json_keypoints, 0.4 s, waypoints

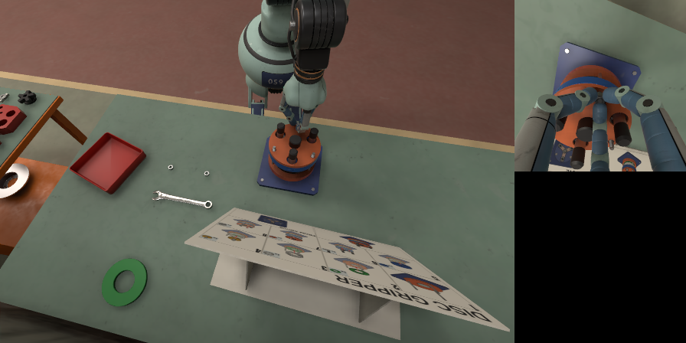R 409 18 124, 0 0 -100, 40 92 0, 9, tips 0 -13 147, 11 6 146, -11 6 146. Base. Camera 817 -82 614, -48 -1 -88, 1 100 -2
{"arm": {"points": [408.9, 18.0, 243.7, 403.5, 4.7, 123.7, 415.2, 31.3, 123.7], "thumb": [0.0, -12.6, 146.6], "index": [10.7, 6.2, 146.2], "middle": [-11.3, 5.9, 146.4]}, "base": [0.0, 0.0, 0.000]}

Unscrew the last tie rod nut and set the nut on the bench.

{"arm": {"points": [409.4, 18.3, 245.4, 413.1, 9.2, 125.4, 404.6, 27.3, 125.4], "thumb": [0.0, -6.4, 143.8], "index": [3.8, 1.5, 142.4], "middle": [-3.4, 2.0, 142.3]}}
